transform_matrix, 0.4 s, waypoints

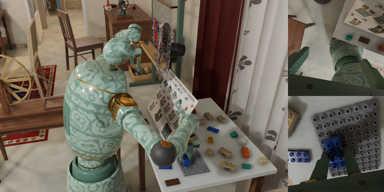R 395 -361 35, -1 0 -100, 99 -14 -1, 31. L 348 217 302, 0 0 -100, 0 -100 0, 110. Base. Camera -135 -1212 932, 31 82 -49, 93 -36 -1
right matrix: 0.145 0.989 -0.010 0.395 0.989 -0.145 -0.005 -0.361 -0.006 -0.009 -1.000 0.035; gripper: 0.031
left matrix: 1.000 0.002 0.001 0.348 0.002 -1.000 0.000 0.217 0.001 0.000 -1.000 0.302; gripper: 0.110
base: 0.000 0.000 0.000

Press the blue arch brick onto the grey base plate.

right matrix: 0.144 0.990 -0.010 0.396 0.990 -0.144 -0.004 -0.362 -0.006 -0.010 -1.000 0.030; gripper: 0.000
left matrix: 1.000 0.002 0.001 0.349 0.002 -1.000 0.000 0.217 0.001 0.000 -1.000 0.302
